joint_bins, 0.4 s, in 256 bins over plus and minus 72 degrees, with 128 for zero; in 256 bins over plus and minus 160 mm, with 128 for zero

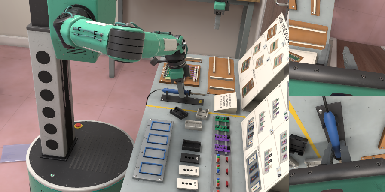R joints 113 48 -123 127 78 -65 80, 499 -211 814, 24 0 -97, 0 100 1, 16. L joints 103 46 -95 95 -81 93 -131, 618 255 933, 0 0 -100, 0 100 0, 32. Torso joints 494. Base. Camera 543 -1580 1621, -12 85 -52, 99 16 3

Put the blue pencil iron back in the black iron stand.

128 128 128 128 128 128 128 75 128 128 128 128 128 128 128 74 128 128 128 128
